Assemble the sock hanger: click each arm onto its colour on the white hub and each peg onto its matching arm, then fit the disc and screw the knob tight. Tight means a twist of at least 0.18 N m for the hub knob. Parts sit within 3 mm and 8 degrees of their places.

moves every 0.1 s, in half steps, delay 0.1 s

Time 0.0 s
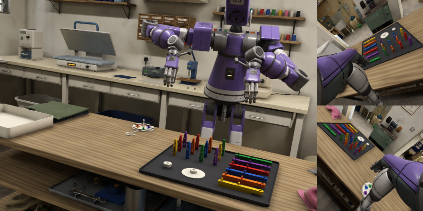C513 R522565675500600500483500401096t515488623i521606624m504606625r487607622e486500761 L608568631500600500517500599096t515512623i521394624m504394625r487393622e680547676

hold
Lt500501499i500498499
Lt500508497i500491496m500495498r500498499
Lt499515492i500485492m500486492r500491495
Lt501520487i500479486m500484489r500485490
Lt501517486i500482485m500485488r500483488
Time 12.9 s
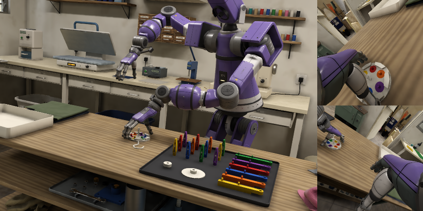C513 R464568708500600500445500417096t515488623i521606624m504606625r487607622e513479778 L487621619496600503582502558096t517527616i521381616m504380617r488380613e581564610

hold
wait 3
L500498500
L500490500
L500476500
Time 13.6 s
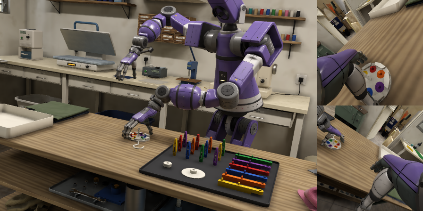C513 R464568708500600500445500417096t515488623i521606624m504606625r487607622e513479778 L486620619496600503582502558096t515526616i521381615m504381617r488380613e581564610

L500458500
L500442500
L500430500
L500424500e492474478
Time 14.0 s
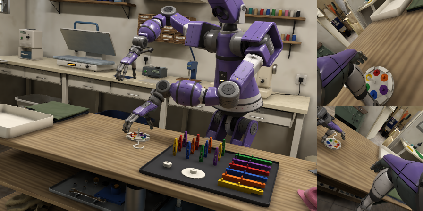C513 R464568708500600500445500417096t515488623i521606624m504606625r487607622e513479778 L487612619496600503582502558096t515526616i521381615m504381617r488380613e581562608

L500430500e489474480
L500438500e490478486
L500456500e492486490
L500478500
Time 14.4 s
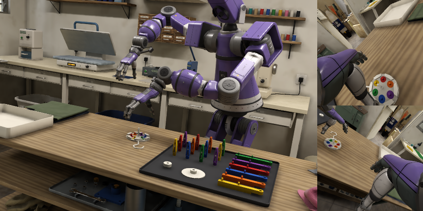C513 R464568708500600500445500417096t515488623i521606624m504606625r487607622e513479778 L487597619495600502582502558096t515526616i521381615m504381617r488380613e579558604

hold
hold
hold
Li500501501
Lt501497502i501504503m501502501r500509503
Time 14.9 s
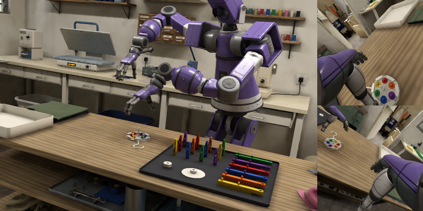C513 R464568708500600500445500417096t515488623i521606624m504606625r487607622e513479778 L487594619496600503582502558096t515526616i521381615m504381617r488380613e579557604

Lt501493505i502509506m501506504r500541504
Lt503489506i502513508m502510506r501572479
Lt502490505i502509505m502511506r502565454
Lt499493503r502534456
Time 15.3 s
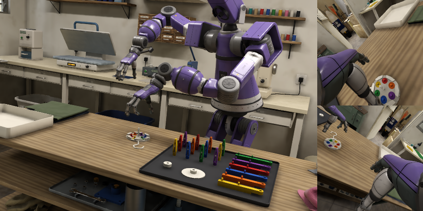C513 R464568708500600500445500417096t515488623i521606624m504606625r487607622e513479778 L487594619496600503582502558096t517517621i523390623m506388622r488442605e579557604

hold
Lm500501501r501501493
Li500497499r500500495
L505492497500502500500t500494501i500504500m500507500
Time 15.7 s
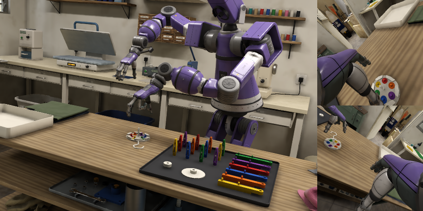C513 R464568708500600500445500417096t515488623i521606624m504606625r487607622e513479778 L487594619496600503582502558096t515513623i523398625m507394625r490460569e579557604

L513478494500508500500t500489502i500509500m500512500
L529474487500518500500t500488501i500509500m500512500
L548480478500528500500t500487500i501505498m500512500
L564490472500538498500t500489500i501507499m500512500
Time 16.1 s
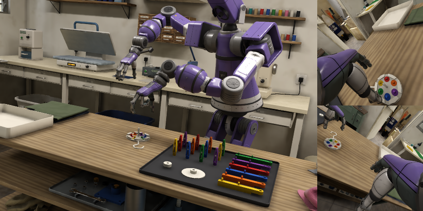C513 R464568708500600500445500417096t515488623i521606624m504606625r487607622e513479778 L491590617496600503587502550079t515500625i523408626m506406625r490460566e582556600

L574496468500546498500t500489500i500510500m500512500
L576500469500548500500t500488500i500512500m500512500
L579500467500548500500t500490500i500512500m500511500e592470447
L579502467500548498500t500491500i500505500m500505500e587462452
